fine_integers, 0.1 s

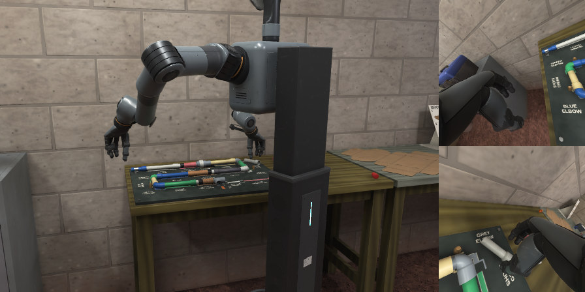R 406 -286 64, -1 -1 -100, 22 -97 1, 50, tips 17 13 123, 27 80 124, 6 80 124, -13 40 66. L 385 455 184, 0 1 -100, -99 -14 0, 56, tips 16 -11 123, 27 -83 124, 6 -83 124, -13 -40 67. Base. Camera -918 1021 543, 76 -61 -23, -63 -78 0
40581,-28619,6357,31136,3514,-153,4974,1675,1343,12339,2654,7962,12420,560,7972,12445,-1313,4047,6633,38503,45541,18416,-23638,20566,143,5602,1643,-1084,12313,2689,-8334,12423,560,-8339,12430,-1309,-4007,6667,0,0,0

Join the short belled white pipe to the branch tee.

41988,-28270,7348,31129,3520,-190,4953,1687,1332,12336,2623,7973,12417,560,8001,12441,-1332,4044,6602,38533,45543,18411,-23636,20567,144,5639,1633,-1073,12311,2732,-8326,12427,560,-8369,12434,-1311,-4006,6677,-1,0,-2
